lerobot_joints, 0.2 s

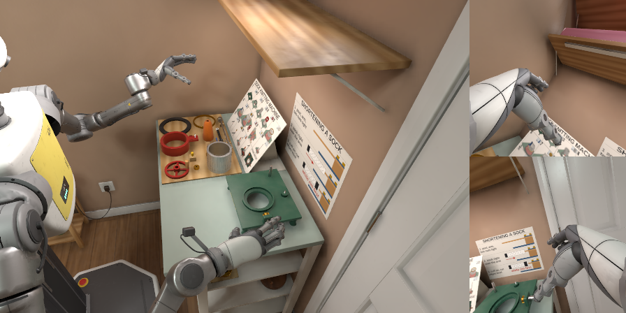R joints 0 54 -20 130 -11 -34 112, 583 -271 268, 61 64 -47, 79 -44 42, 104, tips 9 -10 133, 25 112 135, 6 113 135, -11 113 131. L joints -1 43 8 125 -11 -34 115, 601 458 396, 91 -40 -13, -42 -79 -45, 104, tips 9 10 133, 25 -112 135, 7 -113 135, -11 -113 131. Torso joints 738. Base. Camera 345 -651 898, 30 69 -66, 93 -37 4
{"right_j1.pos": 0.5, "right_j2.pos": 54.2, "right_j3.pos": -20.2, "right_j4.pos": 130.2, "right_j5.pos": -11.1, "right_j6.pos": -33.7, "right_j7.pos": 112.4, "right_grip.pos": 100, "right_thumb_x.pos": 8.8, "right_thumb_y.pos": -10.0, "right_thumb_z.pos": 133.1, "right_index_x.pos": 24.9, "right_index_y.pos": 112.3, "right_index_z.pos": 134.9, "right_middle_x.pos": 6.5, "right_middle_y.pos": 112.7, "right_middle_z.pos": 135.3, "right_ring_x.pos": -11.4, "right_ring_y.pos": 113.2, "right_ring_z.pos": 131.3, "left_j1.pos": -0.8, "left_j2.pos": 43.4, "left_j3.pos": 7.6, "left_j4.pos": 124.8, "left_j5.pos": -10.7, "left_j6.pos": -33.8, "left_j7.pos": 115.2, "left_grip.pos": 100, "left_thumb_x.pos": 8.8, "left_thumb_y.pos": 9.9, "left_thumb_z.pos": 133.1, "left_index_x.pos": 24.9, "left_index_y.pos": -112.5, "left_index_z.pos": 134.9, "left_middle_x.pos": 6.5, "left_middle_y.pos": -112.6, "left_middle_z.pos": 135.3, "left_ring_x.pos": -11.4, "left_ring_y.pos": -113.2, "left_ring_z.pos": 131.3, "t1.pos": 737.5, "forward.pos": 0.0, "left.pos": 0.0, "turn_left.pos": 0.0}

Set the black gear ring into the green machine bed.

{"right_j1.pos": 0.5, "right_j2.pos": 54.3, "right_j3.pos": -20.2, "right_j4.pos": 130.2, "right_j5.pos": -11.1, "right_j6.pos": -33.7, "right_j7.pos": 112.3, "right_grip.pos": 100, "right_thumb_x.pos": 8.8, "right_thumb_y.pos": -9.9, "right_thumb_z.pos": 133.1, "right_index_x.pos": 24.9, "right_index_y.pos": 112.2, "right_index_z.pos": 134.9, "right_middle_x.pos": 6.5, "right_middle_y.pos": 112.7, "right_middle_z.pos": 135.4, "right_ring_x.pos": -11.4, "right_ring_y.pos": 113.1, "right_ring_z.pos": 131.4, "left_j1.pos": -0.8, "left_j2.pos": 43.5, "left_j3.pos": 7.6, "left_j4.pos": 124.8, "left_j5.pos": -10.7, "left_j6.pos": -33.8, "left_j7.pos": 115.2, "left_grip.pos": 98, "left_thumb_x.pos": 8.8, "left_thumb_y.pos": 9.9, "left_thumb_z.pos": 133.1, "left_index_x.pos": 22.4, "left_index_y.pos": -112.5, "left_index_z.pos": 134.8, "left_middle_x.pos": 6.0, "left_middle_y.pos": -95.1, "left_middle_z.pos": 132.3, "left_ring_x.pos": -11.9, "left_ring_y.pos": -101.7, "left_ring_z.pos": 131.3, "t1.pos": 737.5, "forward.pos": 0.1, "left.pos": -0.1, "turn_left.pos": 0.0}
